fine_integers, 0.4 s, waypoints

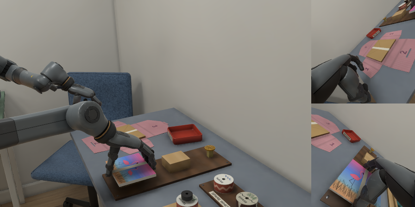R 366 -480 40, 3 -1 -100, 97 -23 3, 96, tips 17 -18 120, 29 107 123, 6 106 124, -18 105 121. L 460 -13 57, 8 -4 -100, -86 50 -9, 24, tips 17 -18 108, 26 -74 109, 6 -44 75, -13 -40 67. Base. Camera -36 -1189 511, 55 77 -33, 80 -60 -6
36615,-48000,4000,24454,19368,288,9600,1696,-1783,11979,2913,10650,12287,560,10552,12439,-1785,10532,12064,45960,-1273,5705,-15514,26765,-1135,2395,1726,-1845,10766,2646,-7416,10916,560,-4364,7507,-1310,-4019,6677,0,0,0

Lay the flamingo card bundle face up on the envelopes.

36608,-48003,3969,24453,19367,289,8945,1724,-41,12401,2926,9983,12469,560,10012,12504,-1769,10061,12147,45938,-1289,5728,-15514,26765,-1134,2444,1733,-1819,10773,2644,-7480,10873,560,-4363,7575,-1313,-3950,6678,12,0,-3
